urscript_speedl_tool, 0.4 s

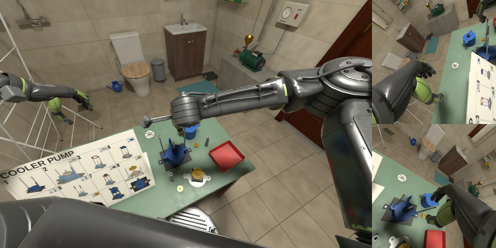R -27 401 316, 6 100 4, -23 -2 97, 44, tips 15 17 124, 24 77 126, 6 76 125, -10 40 66, -21 39 59. L -376 324 315, 0 100 -1, -43 0 -90, 60, tips 15 -9 125, 21 -85 126, 4 -84 125, -12 -85 122, -27 -87 109. Base. Head 11 50. Camera 662, 0 77 64, 100 0 0

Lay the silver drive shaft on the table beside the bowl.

speedl(in_tool([0.064, 0.011, 0.147, 0.00, -0.12, -0.06]), a=5) # right
rq_move(138) # right
set_thumb([0.000, 0.000, 0.000]) # right
set_index([0.000, 0.000, 0.000]) # right
set_middle([0.000, 0.000, 0.000]) # right
set_ring([0.000, 0.000, 0.000]) # right
set_little([0.000, 0.000, 0.000]) # right
speedl(in_tool([0.000, 0.000, 0.000, 0.00, 0.00, 0.00]), a=5) # left
rq_move(95) # left
set_thumb([0.000, 0.000, 0.000]) # left
set_index([0.000, 0.000, 0.000]) # left
set_middle([0.000, 0.000, 0.000]) # left
set_ring([0.000, 0.000, 0.000]) # left
set_little([0.000, 0.000, 0.000]) # left
set_base([0.000, 0.000, 0.000])
set_head([0.00, 0.00])
